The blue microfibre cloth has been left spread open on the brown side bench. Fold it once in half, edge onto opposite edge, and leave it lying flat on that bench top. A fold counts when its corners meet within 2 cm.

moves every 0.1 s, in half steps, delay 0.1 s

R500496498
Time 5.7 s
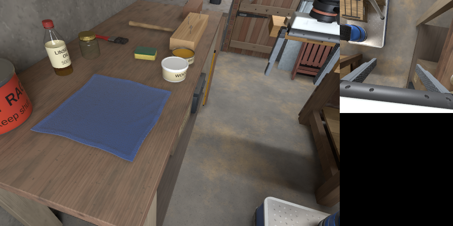C543 R597583382500600499404500529128

R484500497500492502500
R456504495502482502500
R423510491504470504500
R399514489506460506500
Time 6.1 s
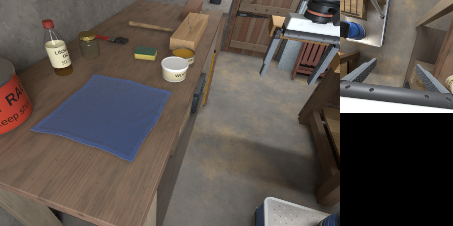C543 R593583382499600500403499524128

R385516488507452508500
R375518487507450508500
R373520485509448507500
R370520483509448509500
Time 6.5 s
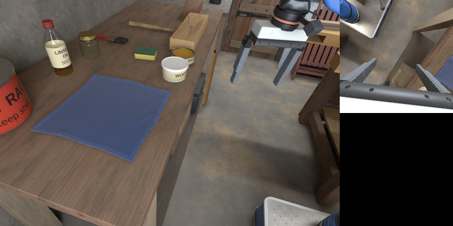C543 R566587379494600504401495487128

R372520483509450509500
R372520483511452509500
R374520481513452509500
R374520481513452509500
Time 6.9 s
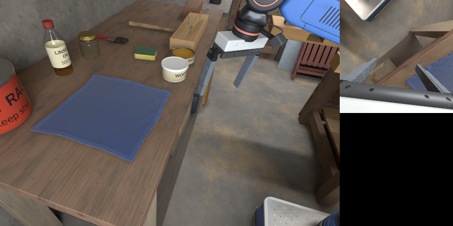C543 R540592376487599507413492452128

R374522479513452509500
R374522479513452511500
R378522476515454513500
R378524478515454513500
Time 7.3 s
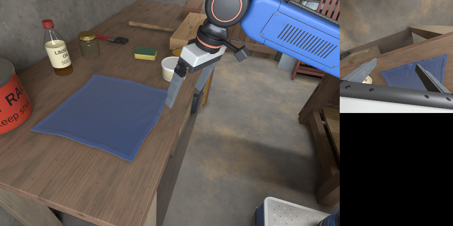C543 R513597373477597510435492425128

R386526478515458511500
R396528481515462509500
R419524484513470509500
R439522486511478507500
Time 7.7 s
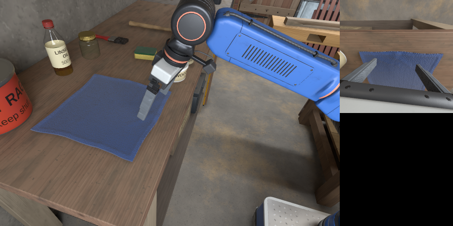C543 R491604369468594512460498408128

R465512490506488504500
hold
R498498498
R502494498500500502500
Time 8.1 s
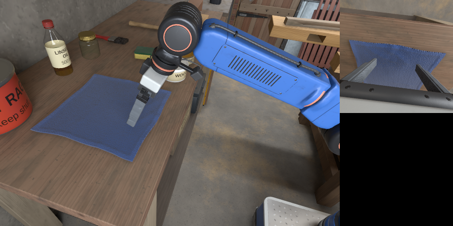C543 R484607368465593513467500406128

hold
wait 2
R502496498
hold
R504492496
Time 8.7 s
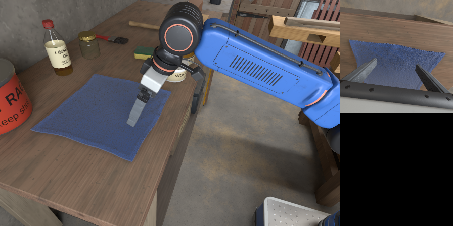C543 R484606368465593512467500406128

hold
hold
hold
R502510498
R504524496500498500500
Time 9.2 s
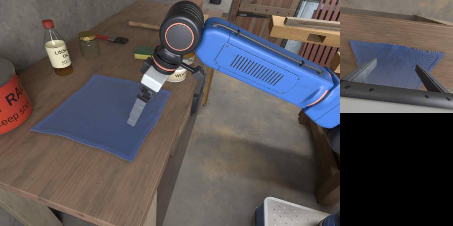C543 R484606367465593512467500406128

R504532496
R504532498
R502526498
R502518498
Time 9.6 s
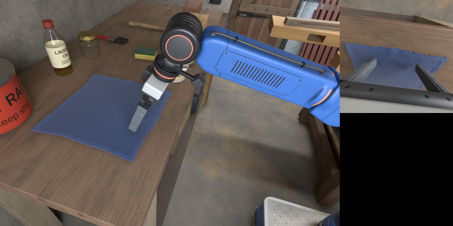C543 R485612367465593512468500405128

R502508498
hold
R500502498
hold
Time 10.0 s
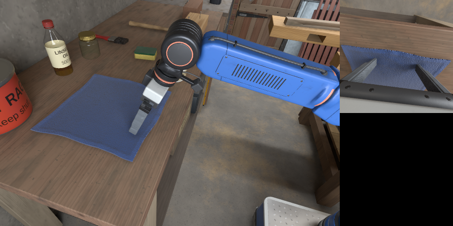C543 R485615367464593512468500405128

R502502498
R508502497
R516504495
R530504494
R539502491
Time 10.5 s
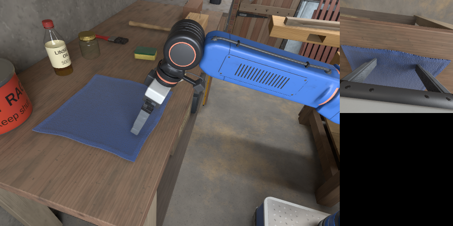C543 R486615367464593512468500405128

R546502493
R543502491
R536504493
R528502494
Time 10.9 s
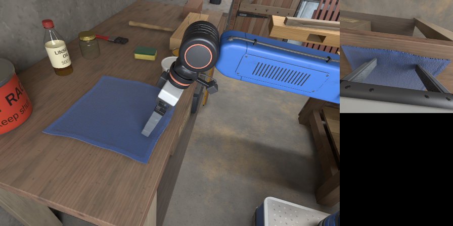C543 R494615366464592512468500405128

R518502497
hold
hold
hold
R499480490
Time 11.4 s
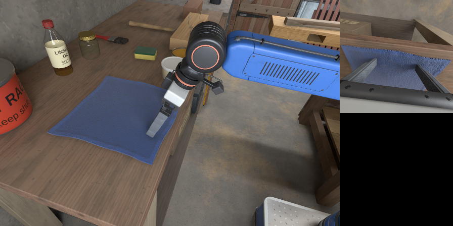C543 R498615365464593512468500405128

R496456476500500498490
R490444447500500496490
R486448421501500492460
R481466399503500490460
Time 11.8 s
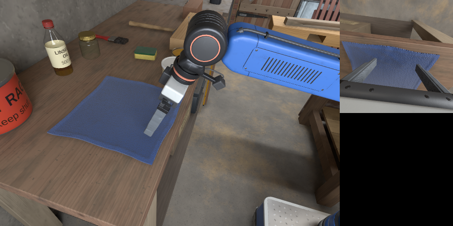C543 R496607358466593512468500405128

R478484393501500490460
R478500391501500490460
R479510399501500492460
R484516417502500494484
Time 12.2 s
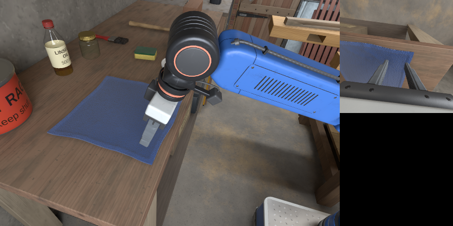C543 R492605337473595513468504405043

R490514441500500496500
R496508468
R499502488
hold
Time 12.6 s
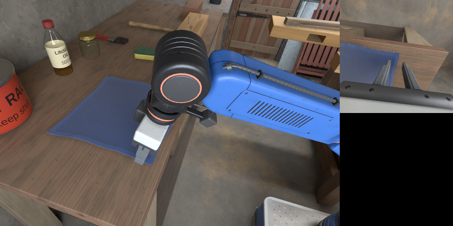C543 R489608327475596514468505405037

hold
R502496498
R502496498
R502502498
R502516500500498498500
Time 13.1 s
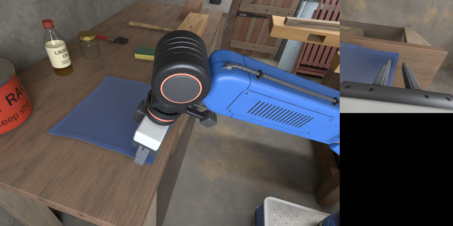C543 R489608327475596513468505405037

R502524500
R502530500
R502524500
R502518500
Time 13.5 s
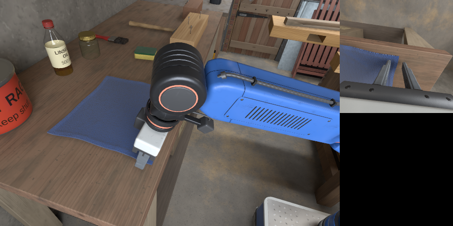C543 R490614327476596513469505405037

R502512502502500500490
R502504504
R503504508500500500481
R505504512
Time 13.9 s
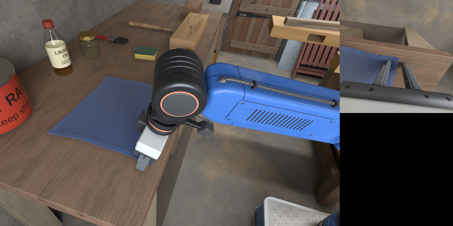C543 R490615327476596513469505405038

R505502512500500500481
R505504508
R505504508500500500495
R505504510500500498495
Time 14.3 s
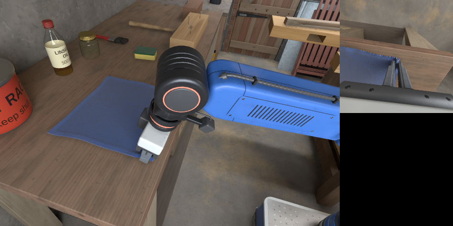C543 R491615330475596513469505405004

R502504506
hold
hold
R498482502502500500490
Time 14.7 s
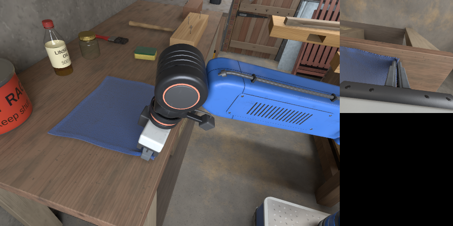C543 R491615331476596513469505405004

R498460506
R499438512
R499424518
R502418528500500506500
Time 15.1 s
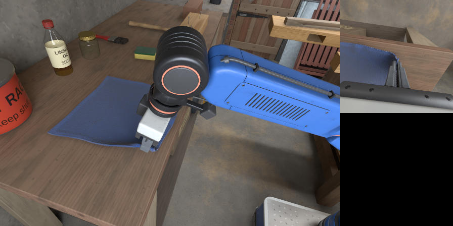C543 R490607333476596514469506405003

R507414544503500512500
R516412563501500516500
R521424577495500514500
R526444588487502511500
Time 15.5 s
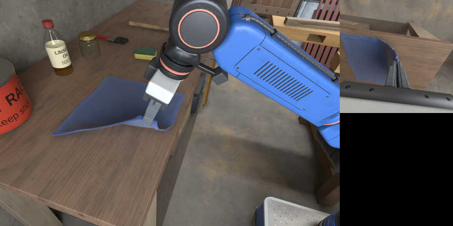C543 R492590344469594514469504405003

R531462594480502503500
R535480598480500501500
R539500600482498501500
R547506597482500505500
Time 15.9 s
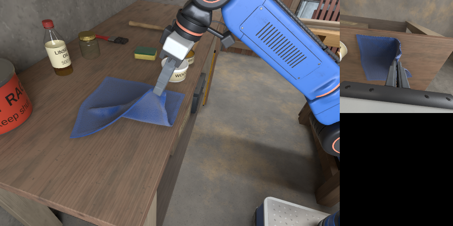C543 R498584364466594502468491406003

R545522595483502509500
R544536587485502509500
R546544577485500511500
R541552563487500511500
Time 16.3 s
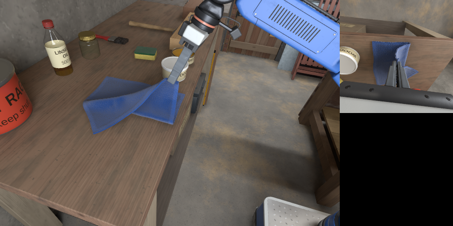C543 R507590383461592491469477408003

R535548546489500509500
R524532524494502504500
R511514509
R502500500500500500500
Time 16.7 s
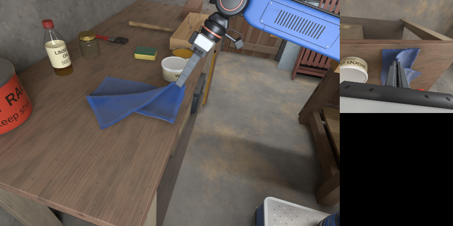C543 R513600391456588485470469410003

hold
R502496498
R502496498
R502504500
R504518506
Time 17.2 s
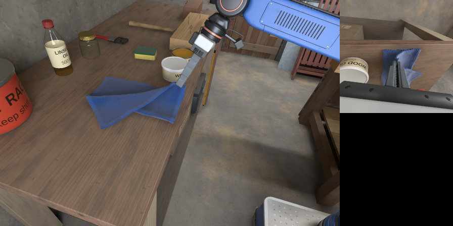C543 R514600392456589485470470410003

R507530510
R507536508
R504536506
R504532502
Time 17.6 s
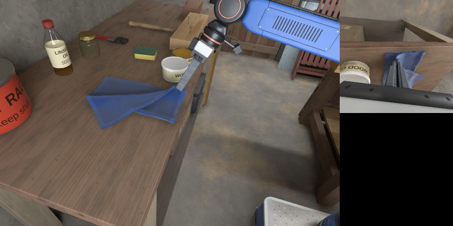C543 R514606394456589485470469410003

R502520500500500500515
R502506500
R502496502
R502492502
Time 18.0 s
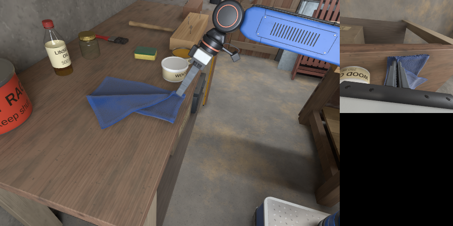C543 R514611394456589485470470410003

R502492504
R505494508
R500480506500498502500
R488456499502494504500
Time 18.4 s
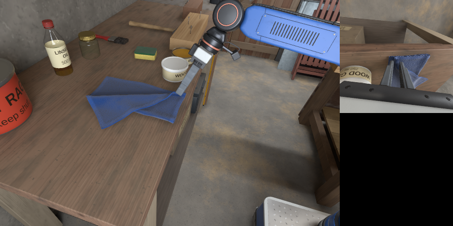C543 R515611396456589485470469410018

R469442482507486508506
R447446466511476513500
R433460453511470517514
R426472447511468517500
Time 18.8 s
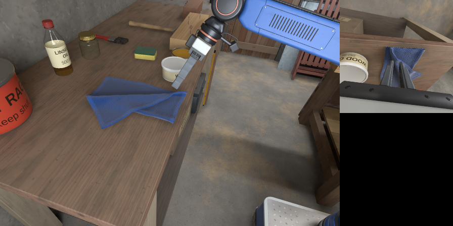C543 R509601393453587484480472406018

R426482443513468517513
R426488443513468519500
R426492443511468519500
R426494445511468517500
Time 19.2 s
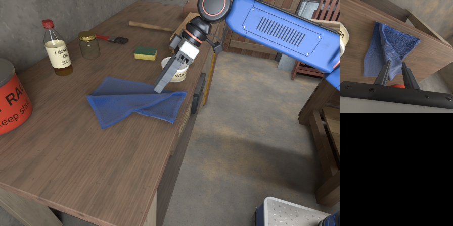C543 R493598382447582480506480402036

R426500443511468517500
R428504443511468519500
R428506443511468519500
R430510443511468517500
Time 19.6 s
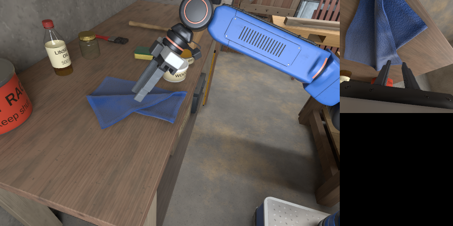C543 R478598371443578474530490405036

R430516445511470517500
R430520445509472515500
R439520452507480512500
R449524461
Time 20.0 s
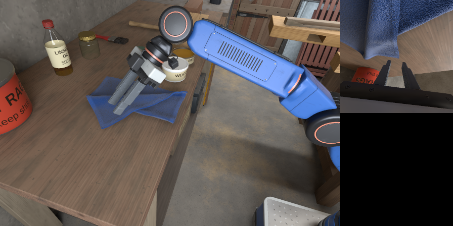C543 R463602360440573468550502413036

R468514474500498504500
R485508489
hold
hold
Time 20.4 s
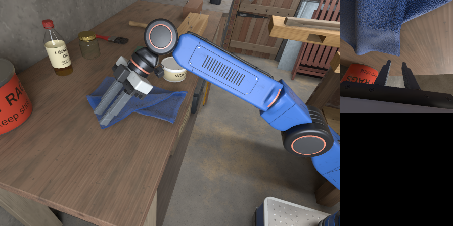C543 R455606355440572466553505416036

hold
R500508498504508496500
R500522496505514492500
R500530494505516492500
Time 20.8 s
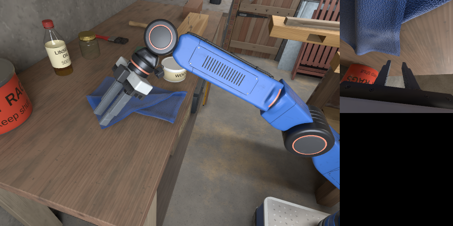C543 R455606355440572466553505415036

R500532498506512494500
R500526500504508496500
R500518500502502498490
R500506502500500500500
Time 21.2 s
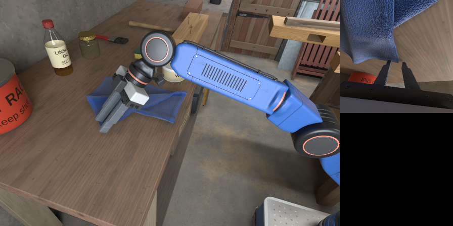C543 R455614355441577475545505411036

R498506504500500500482
R497504508
R496506506500500498491
R497506508
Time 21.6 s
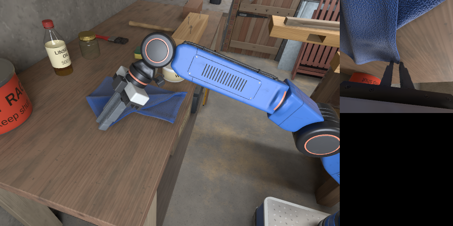C543 R454614356440576475545506411018

R496506506500500498495
R495506508500500498495
R495506508
hold
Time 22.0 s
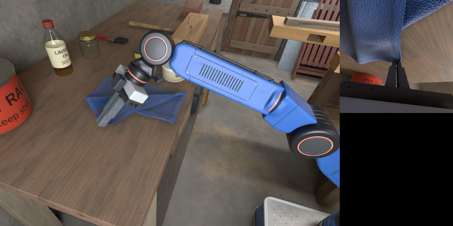C543 R454614358441576475545505411004

hold
hold
hold
R499488508498504504500
R496468522496508506500
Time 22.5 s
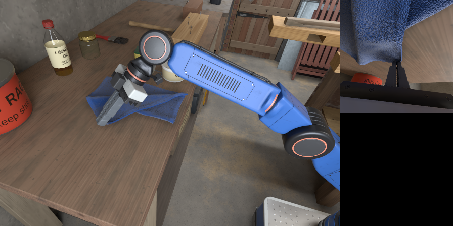C543 R453614358441576475544505411004

R493448543493520511500
R488444559491532511500
R489442577489540513500
R484460589489542513500
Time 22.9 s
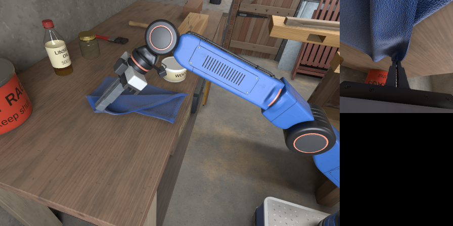C543 R451605368432571481529502404004

R485470595489542511500
R483480597489542509500
R481492600489542509500
R483494597489542513500
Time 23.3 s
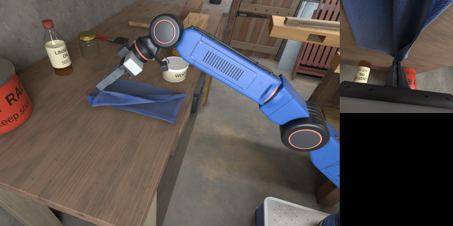C543 R448600389424565497499494400003

R486500593491542513500
R488504589491538513500
R489514573495528508500
R492512553496516504500
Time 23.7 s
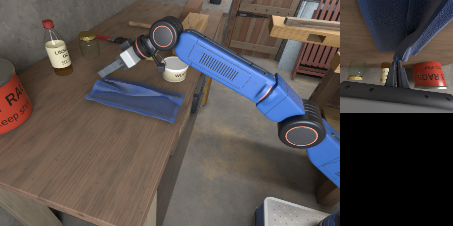C543 R445602408421559513473486405003

R496502524500508502500
R499502508
hold
hold
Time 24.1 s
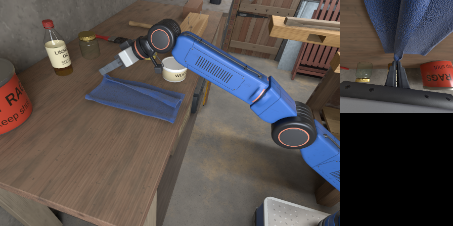C543 R444603413421558517468485406003

hold
R502496498
hold
hold
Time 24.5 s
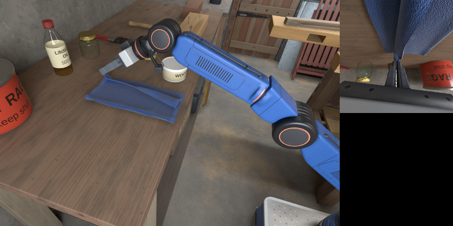C543 R444603413421558517468485406003

hold
R500508506
R501522516
R501530516
R503524510500500500515
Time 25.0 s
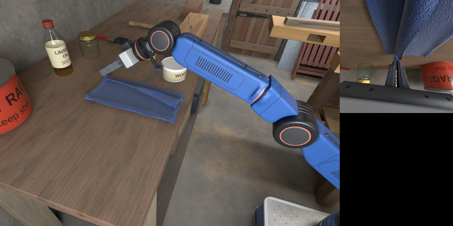C543 R443606415421558517468485406003

R502512504
hold
R502496500
R502496504
